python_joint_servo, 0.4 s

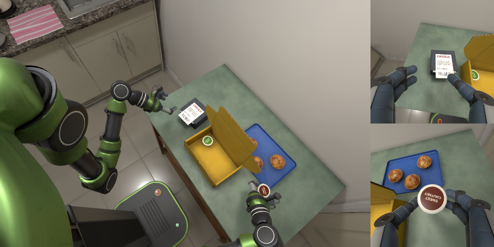R joints 16 -6 119 55 -86 71, 539 -217 986, 64 10 -76, 1 -99 -12, 43, tips 0 -30 145, 12 33 147, -12 27 147. L joints 39 -15 140 60 -104 65, 429 313 1065, 70 5 -71, 8 -100 0, 59, tips 0 39 145, 12 -37 147, -12 -38 147. Torso joints 688. Base. Camera 223 -109 1830, 25 35 -90, 83 -56 1
right.servo_j([0.272, -0.109, 2.069, 0.961, -1.507, 1.245])
right.gripper.move(0.043)
right.move_thumb(0.000, -0.030, 0.145)
right.move_index(0.012, 0.033, 0.147)
right.move_middle(-0.012, 0.027, 0.147)
left.servo_j([0.684, -0.269, 2.450, 1.043, -1.820, 1.140])
left.gripper.move(0.059)
left.move_thumb(0.000, 0.039, 0.145)
left.move_index(0.012, -0.037, 0.147)
left.move_middle(-0.012, -0.038, 0.147)
torso.move(0.688)
base.move(0.000, 0.000, 0.000)

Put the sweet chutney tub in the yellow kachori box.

right.servo_j([-0.290, -0.241, 2.252, 0.280, -1.073, 1.976])
right.gripper.move(0.028)
right.move_thumb(0.000, -0.021, 0.144)
right.move_index(0.012, 0.025, 0.146)
right.move_middle(-0.012, 0.020, 0.145)
left.servo_j([0.682, -0.267, 2.447, 1.041, -1.819, 1.141])
left.move_thumb(0.000, 0.038, 0.145)
left.move_index(0.012, -0.037, 0.146)
left.move_middle(-0.012, -0.037, 0.147)
